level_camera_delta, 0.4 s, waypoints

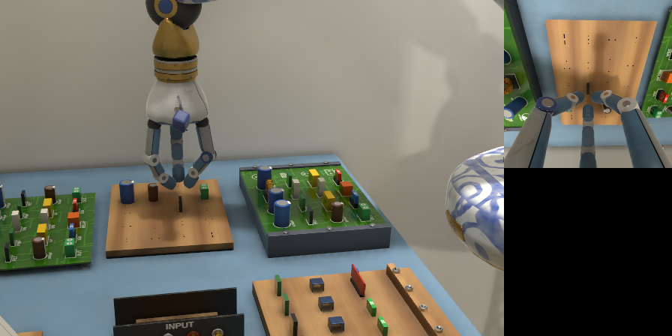R -104 391 921, -1 100 0, -93 -1 36, 14, tips 0 -15 147, 13 7 147, -13 8 147. Base. Camera 455, 0 38 93, 100 -1 0

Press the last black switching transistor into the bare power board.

R500514500500501500501t500500500i500500500m500500500 B500500500
